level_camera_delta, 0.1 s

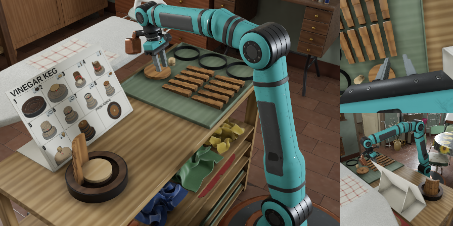R -34 821 1419, 22 96 -16, -54 -1 -84, 35. Camera 938, 0 60 80, 100 0 0

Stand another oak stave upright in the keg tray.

R506543512501503499500
